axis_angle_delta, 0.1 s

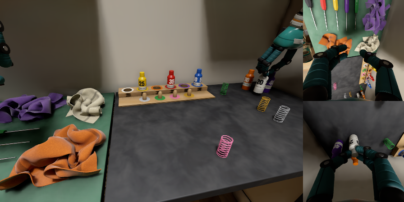R 550 -551 97, 28 -3 -96, 11 99 1, 8, tips 0 -12 146, 12 12 146, -12 14 147. L 445 160 183, 34 -2 -94, 94 -6 34, 30, tips 0 24 145, 12 -24 146, -12 -23 146. Base. Head -14 29. Camera 191 -22 234, 85 -22 -48, -25 -97 0

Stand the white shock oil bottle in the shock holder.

right position: -0.2 0.8 0.8; gripper: 0.0; thumb: 0.0 0.9 -0.4; index: 0.0 -0.6 -0.2; middle: 0.0 -0.9 -0.3
left position: 0.0 0.0 0.0; gripper: 3.0; thumb: 0.0 0.0 0.0; index: 0.0 0.0 0.0; middle: 0.0 0.0 0.0
base: 0.0 0.0 0.0
